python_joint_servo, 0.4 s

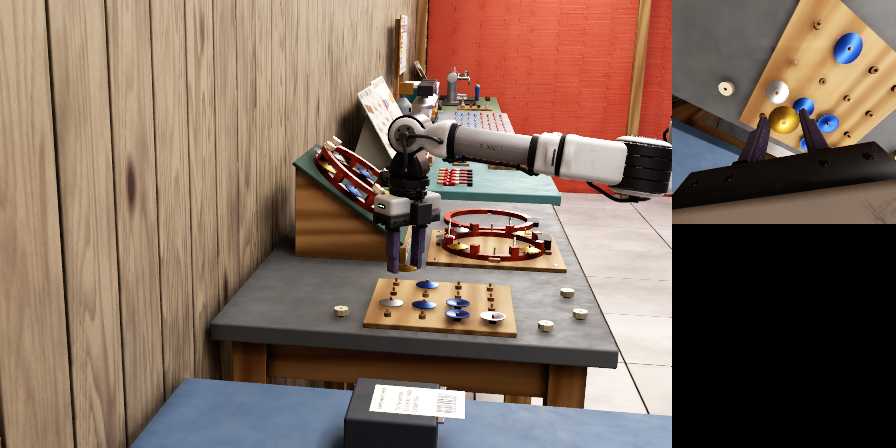R joints -62 99 87 78 82 94 32, 794 229 90, 1 0 -100, -75 -66 -1, 41. Torso joints 560. Base. Camera 797 1612 490, 8 -97 -23, -100 -9 1
arm.servo_j([-1.084, 1.732, 1.522, 1.363, 1.430, 1.637, 0.564])
arm.gripper.move(0.041)
torso.move(0.560)
base.move(0.000, 0.000, 0.000)

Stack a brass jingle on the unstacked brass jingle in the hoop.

arm.servo_j([-1.131, 1.736, 1.478, 1.687, 1.398, 1.632, 0.284])
arm.gripper.move(0.036)
torso.move(0.559)
